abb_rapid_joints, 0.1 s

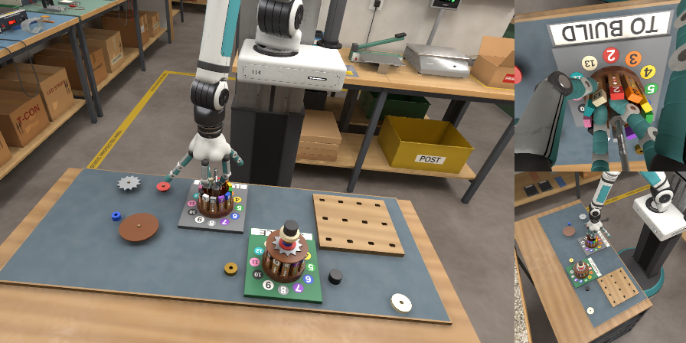R joints 21 36 127 1 18 -53, 432 -143 85, 0 0 -100, 86 52 0, 23, tips 0 -20 147, 105 -34 136, 11 16 147, -11 16 147, -106 -35 135. Torso joints 819. Base. Camera 1102 -19 639, -80 0 -60, -6 99 8
MoveAbsJ [21.2,35.6,126.6,0.7,17.8,-52.9], vmax, fine, tool0;
g_MoveTo 23.1;
Set_thumb [0.0,-19.6,146.6];
Set_index [104.6,-33.7,136.0];
Set_middle [11.3,16.0,147.0];
Set_ring [-11.3,15.9,146.7];
Set_little [-106.2,-34.7,135.2];
Set_torso [819.3];
Set_base [0.0,0.0,0.0];

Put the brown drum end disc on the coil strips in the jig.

MoveAbsJ [21.3,33.3,127.3,0.7,19.5,-52.9], vmax, fine, tool0;
Set_thumb [0.0,-20.3,146.5];
Set_index [112.3,-36.2,129.7];
Set_middle [11.7,16.4,147.0];
Set_ring [-11.7,16.3,146.8];
Set_little [-111.6,-36.2,130.2];
Set_base [0.0,0.1,0.0];
